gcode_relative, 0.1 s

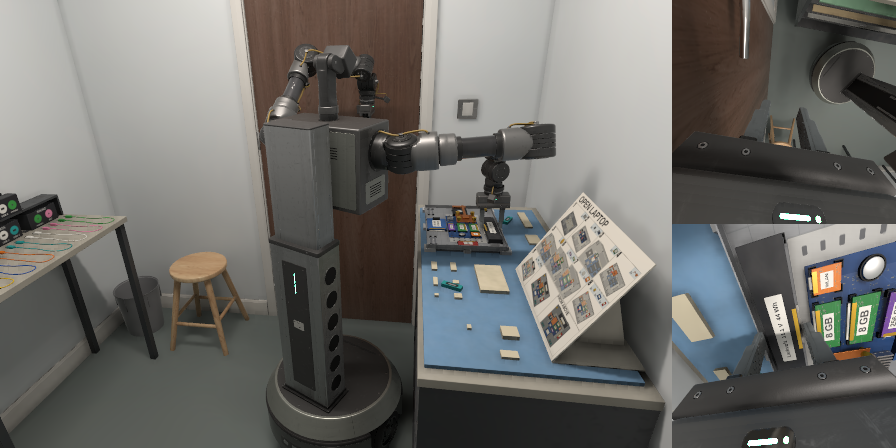R 420 -446 854, 2 -3 -100, -44 90 -4, 53. L 537 160 1123, 0 1 -100, -93 -37 -1, 38. Base. Camera -1061 -849 1509, 73 55 -40, 59 -81 -4

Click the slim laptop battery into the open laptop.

T1 G91 G1 X-0.4 Y-0.1 Z1.0 A0.0 B0.0 C0.0 S55.8
